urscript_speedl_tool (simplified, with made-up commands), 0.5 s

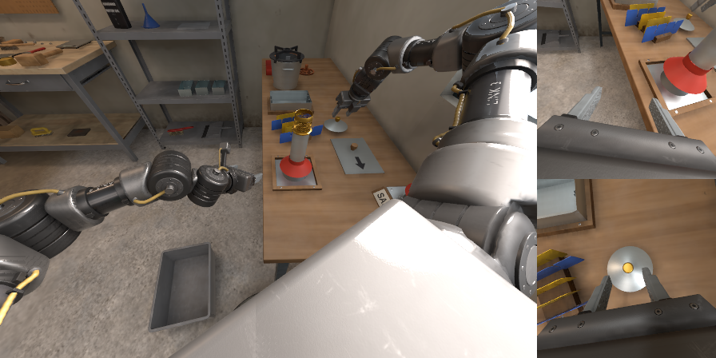R 319 418 723, -6 88 46, 99 0 12, 54. L -73 448 404, 32 59 74, 92 0 -39, 83. Base. Camera 503, 0 77 64, 100 0 0

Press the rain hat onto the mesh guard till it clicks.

right: speedl(in_tool([0.005, 0.008, 0.010, -0.01, 0.00, 0.01]), a=5)
right: rq_move(130)
left: speedl(in_tool([0.000, 0.000, 0.000, 0.00, 0.00, 0.00]), a=5)
left: rq_move(62)
set_base([0.000, 0.000, 0.000])
